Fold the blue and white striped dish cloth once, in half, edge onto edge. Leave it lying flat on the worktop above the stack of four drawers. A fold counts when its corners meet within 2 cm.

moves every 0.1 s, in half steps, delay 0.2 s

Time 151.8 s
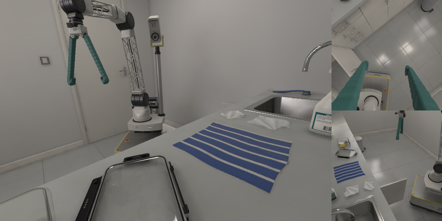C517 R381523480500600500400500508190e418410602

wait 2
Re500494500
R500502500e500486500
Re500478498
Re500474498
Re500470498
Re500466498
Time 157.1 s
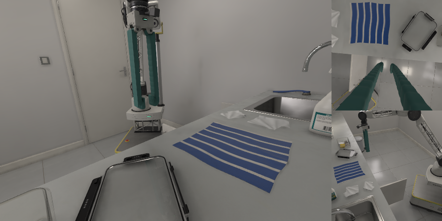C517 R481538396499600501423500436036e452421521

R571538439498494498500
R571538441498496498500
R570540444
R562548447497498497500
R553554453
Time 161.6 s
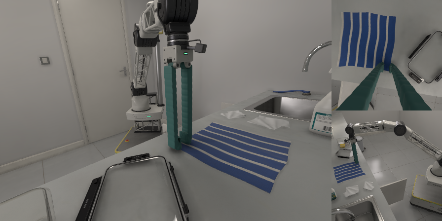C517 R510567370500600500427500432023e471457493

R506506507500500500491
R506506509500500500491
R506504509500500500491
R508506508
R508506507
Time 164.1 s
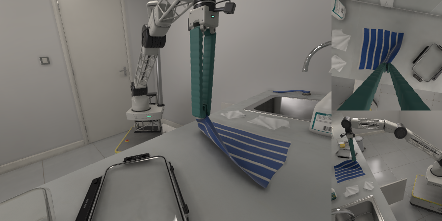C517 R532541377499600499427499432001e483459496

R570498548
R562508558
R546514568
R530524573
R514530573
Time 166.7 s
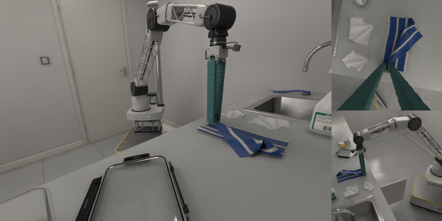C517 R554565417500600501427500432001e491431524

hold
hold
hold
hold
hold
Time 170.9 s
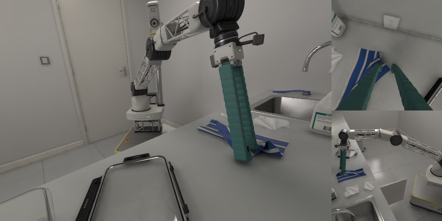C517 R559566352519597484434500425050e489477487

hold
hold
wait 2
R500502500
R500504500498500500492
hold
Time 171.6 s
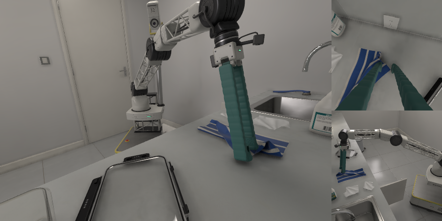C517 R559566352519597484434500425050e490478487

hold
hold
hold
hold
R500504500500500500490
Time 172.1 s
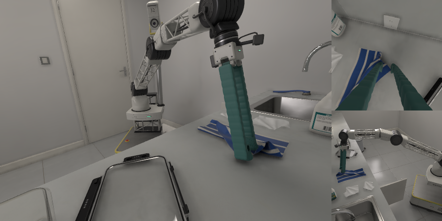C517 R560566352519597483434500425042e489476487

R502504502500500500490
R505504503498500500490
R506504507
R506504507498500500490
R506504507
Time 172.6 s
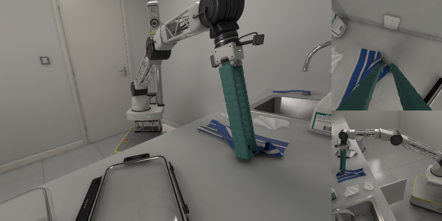C517 R560566352520597484434501425028e489476488

R505504505500500502490
R506504507500500502491
R506504507500500500493
R505506505
R506504507500500500495
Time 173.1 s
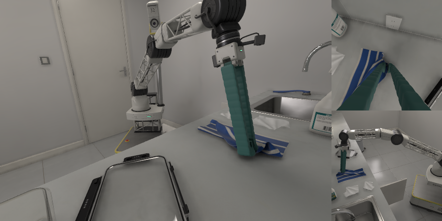C517 R562566354519597484434500425008e490474489

R508504508
R508504507
hold
R502504502
hold
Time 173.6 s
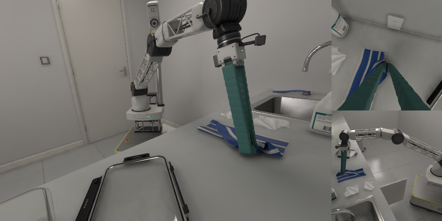C517 R563566356519597483434500425002e491472491

hold
R505486503498512509500
R509468504497524515500
R521450512496532511500
R526446515498534500500
R538444522500536492500
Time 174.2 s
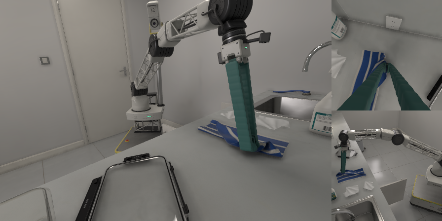C517 R565563357514597481428497431002e495473492

R547456527502536489500
R556470531502534489500
R556476531504532489500
R533488519503520493500
R512498508
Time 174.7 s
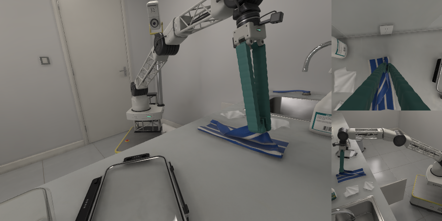C517 R575551363511597478410500457002e502470498

R500498500502500498500
hold
hold
hold
hold
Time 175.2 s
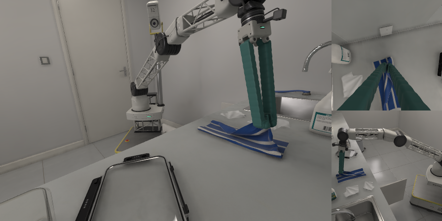C517 R580550365512597478406504466002e504470498

R502498502
hold
R500498502
hold
hold
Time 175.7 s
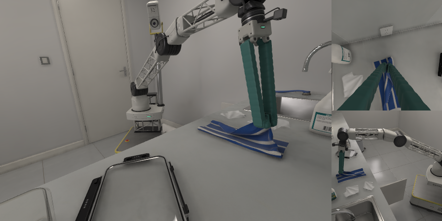C517 R580550365512597478406504465002e504470498

R500500500
R513502503500506498500
R537504508499516494500
R552512513500524492500
R552524515502530491500
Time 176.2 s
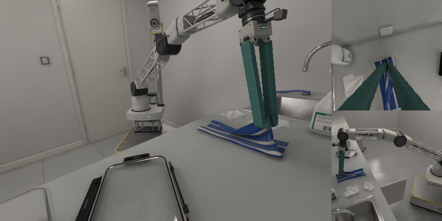C517 R582550366513597478405505468002e505470499

R542538515505530493500
R532542515507526494500
R521546510507526494500
R511544506507526494500
R507526503505520495540
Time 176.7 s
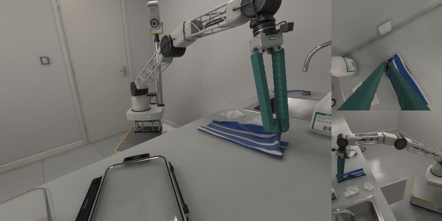C517 R594559370512597478401511494002e512473501

R502510502503510497540
R498498500502502500540
R498496500500500500540
R500500500500500500540
R500498502500500500540
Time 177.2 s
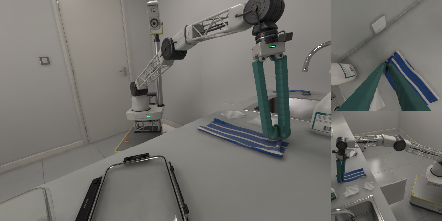C517 R595563370512597480401514506009e513478499

R500502500500500500532
hold
hold
hold
hold
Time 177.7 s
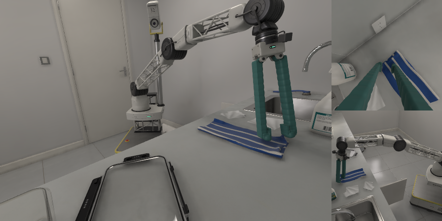C517 R595564370512597480401514506053e513477499

hold
hold
R498498498
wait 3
R505498495492500493500
R512498491487498488500
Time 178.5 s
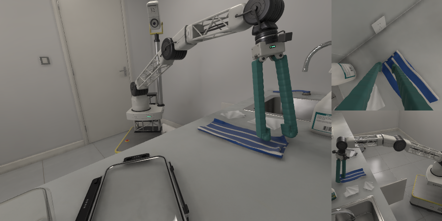C517 R595564370512597480401514506054e513478499

R513488495484498485500
R523498495487500488500
R532494497492500492500
R540500495
R540502495
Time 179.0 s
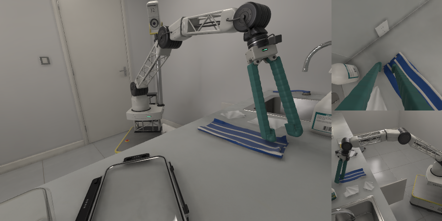C517 R599563368521593470403523503054e508460507

R543500499
R543500499
R542496497
R538488496
R523472501
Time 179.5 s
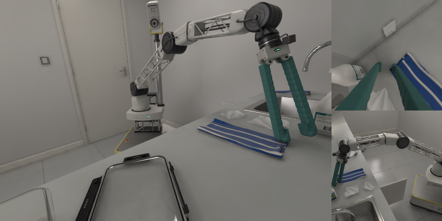C517 R610563368522593470403524503054e514468506

R502456508500498502500
R474448522505496505500
R449462538510496508500
R430478554511490512500
R422488566514484515500
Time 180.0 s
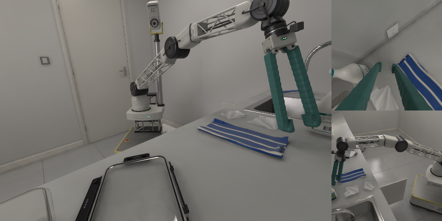C517 R611555370519594472402521502054e518476504

R425502568514478517500
R431508566514474517500
R437504567514472517500
R442506562514470515500
R445506559513468513500
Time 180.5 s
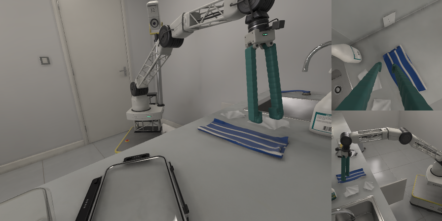C517 R592553387511598484401509485054e510458510

R445502559513468513500
R449508558511468512500
R447504559510466510500
R442500562508466508500
R440506562508466507500
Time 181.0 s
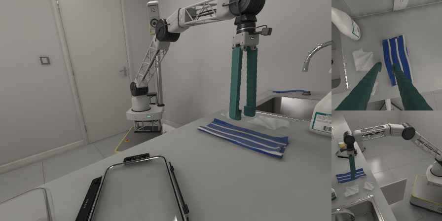C517 R578555403503600495410501457054e505449515

R437512559505468503500
R436528553505472503500
R452536543502482502500
R476544532502490502500
R500534527
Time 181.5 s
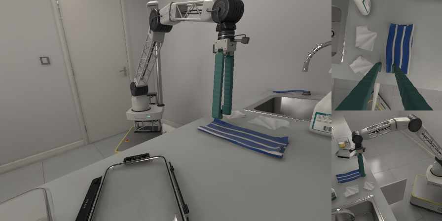C517 R562559418501600500425500433054e495432525

R514524526
R524510527
R528504527
R520500518
R508498508500500500500
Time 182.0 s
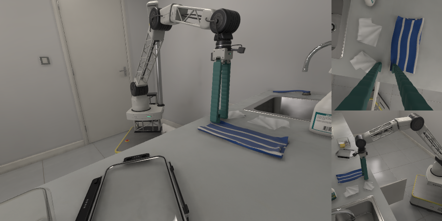C517 R564566426500600500427500432054e495429529

hold
hold
hold
R500500500
R501484504
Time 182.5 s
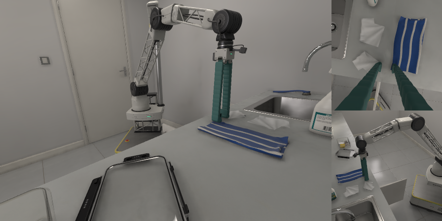C517 R566566427500600500427500432054e496428531

R503456512
R498430519
R486420521
R470418521
R452420523
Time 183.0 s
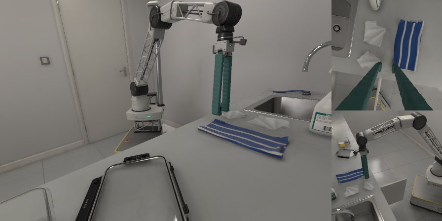C517 R566556430500600500427500432054e495425534

R440422524
R431428523
R425438521
R422448519
R426458516
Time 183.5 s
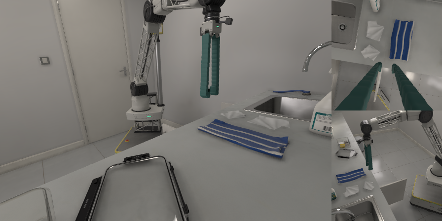C517 R551536436501600500427500431054e484413544

R427468514
R443478511
R473490506
hold
hold
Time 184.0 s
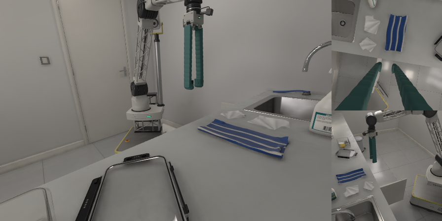C517 R533527440501600500427501432054e472404552

hold
R519504473500498502460
R537508445500494502460
R550518428500492502460
R550516428500492500460
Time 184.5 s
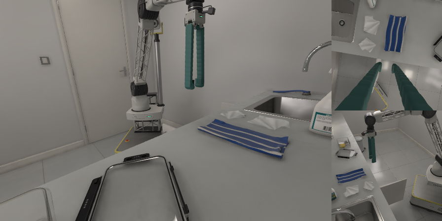C517 R536527436500600500428500431054e474406550

R555520426500494498460
R559522424498494498463
R563526423498494498500
R565530424498494498500
R561530431
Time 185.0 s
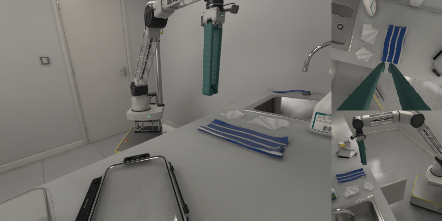C517 R550532416499600501433500426014e486425529

R558526438
R557526440
R564536439493500497500
R570542435491500496500
R574544435488500492500
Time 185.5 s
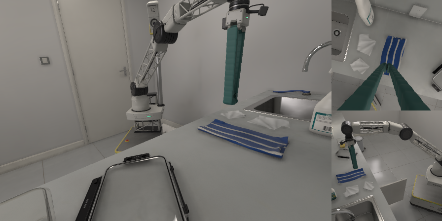C517 R566540399499600500434500425000e501452510

R572552437486500491500
R570548444481498488500
R566548445478498484500
R553546451476500483500
R544542460476500483500
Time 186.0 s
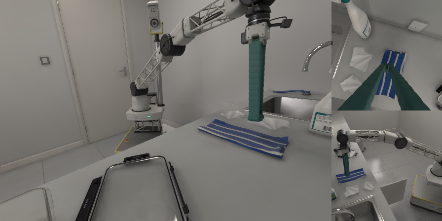C517 R585553383506599489434495425000e511472501

R540534467480500486500
R538528469488500490500
R537522471
R533512474
R527508476
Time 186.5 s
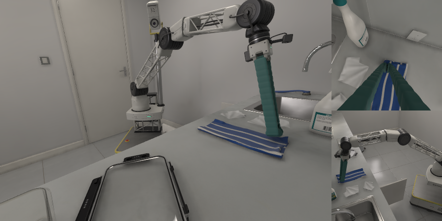C517 R596563373515596476434492426000e510462507

R524504478
R522500481
R519500484
R512502489
R505504495
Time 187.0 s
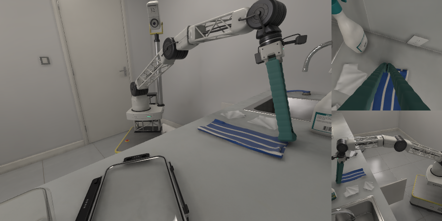C517 R603565368516596475434492426000e515477501

R502502498
R500504498
hold
hold
hold
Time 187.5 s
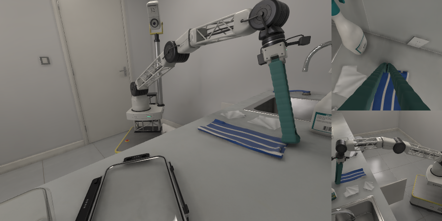C517 R605566367516595475434491426000e517482499

hold
R498476500498500498530
R498450500497500497540
R491422506497500497540
R482420512498500498540
R467410526500500500540
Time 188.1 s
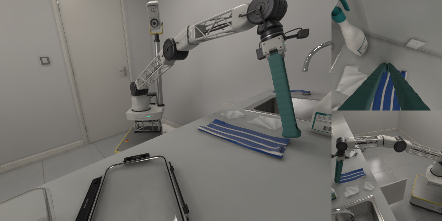C517 R604558367517595473434491426005e516478501

R452406535500500502540
R444416541505500503534
R441422548507500505500
R437438547510500508500
R435446551512500510500
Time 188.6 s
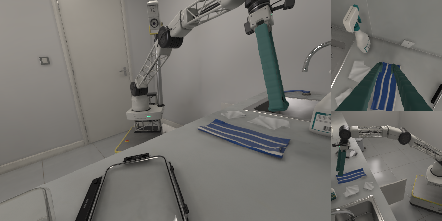C517 R593536375517595474434491426049e508460508

R435458549515500511500
R439466546514500509500
R462482531512500508500
hold
hold
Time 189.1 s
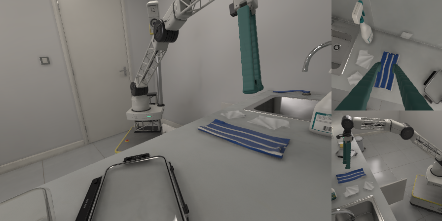C517 R577524387511598483434494425060e502450512

hold
R500498500
R500502500500500500500
hold
hold
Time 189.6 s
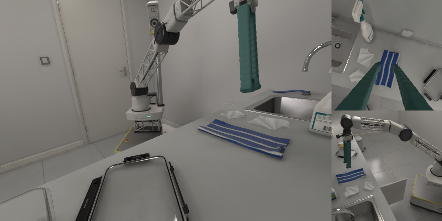C517 R577524388509598485434495425060e503454509

hold
hold
hold
hold
hold
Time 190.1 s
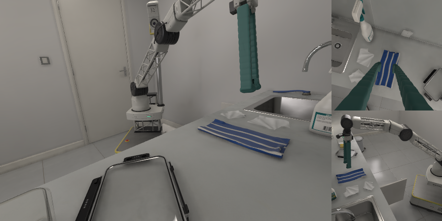C517 R577524388509598485434495425060e503453510

hold
hold
hold
hold
hold
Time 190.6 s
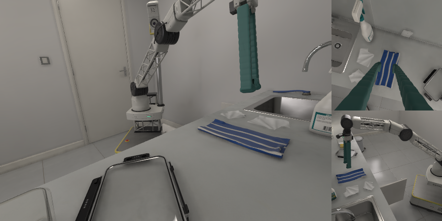C517 R577524388509598485434495425060e503453510

done
